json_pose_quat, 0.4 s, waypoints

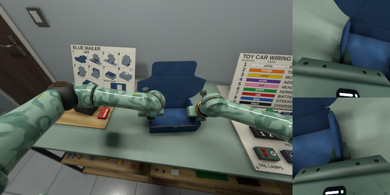R 547 -182 821, 41 10 -91, 20 -98 -2, 11. L 504 43 846, 42 8 -91, 19 -98 0, 8. Base. Head 8 46. Camera 166 12 1320, 69 10 -71, 14 -99 0
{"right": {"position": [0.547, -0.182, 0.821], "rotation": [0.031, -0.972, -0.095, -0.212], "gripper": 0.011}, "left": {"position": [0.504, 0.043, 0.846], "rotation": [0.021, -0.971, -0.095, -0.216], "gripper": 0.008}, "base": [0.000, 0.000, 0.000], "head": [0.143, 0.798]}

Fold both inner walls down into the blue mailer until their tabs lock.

{"right": {"position": [0.548, -0.181, 0.811], "rotation": [0.036, -0.970, -0.096, -0.220], "gripper": 0.009}, "left": {"position": [0.504, 0.043, 0.838], "rotation": [0.022, -0.972, -0.099, -0.212], "gripper": 0.009}}
